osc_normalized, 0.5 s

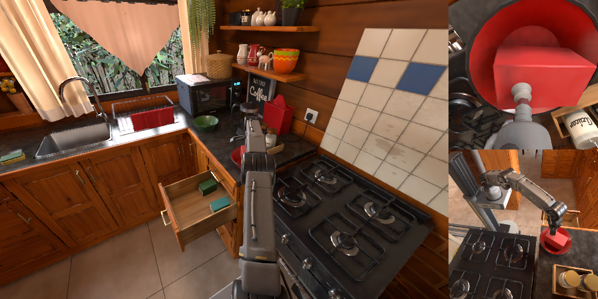R 613 -401 454, 9 -9 -99, 98 -16 11, 0. Base. Camera 16 107 1035, 70 -41 -58, -51 -86 0

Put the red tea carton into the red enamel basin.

[-0.003, 0.000, -0.034, 0.000, 0.000, 0.000, 1.00, 0.000, 0.000, 0.000]
